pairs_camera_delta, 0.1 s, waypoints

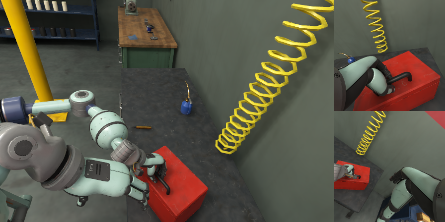R -110 174 405, -10 76 64, 98 -5 21, 96, tips 15 -12 123, 21 106 124, 4 106 125, -13 107 122. L -34 265 795, 10 86 50, -76 39 -52, 11, tips 15 -33 125, 21 -61 126, 4 -57 126, -12 -57 122. Camera 1808, 10 -76 -64

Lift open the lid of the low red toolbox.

R: position x=-1 y=+1 z=+0 rotation rx=+0.1 ry=+0.0 rz=+0.0 | L: position x=+0 y=+1 z=-1 grip=-3 thumb thumb_x=+0 thumb_y=-2 thumb_z=+0 index index_x=+0 index_y=+1 index_z=+0 middle middle_x=+0 middle_y=+1 middle_z=+0 ring ring_x=+0 ring_y=+0 ring_z=+0
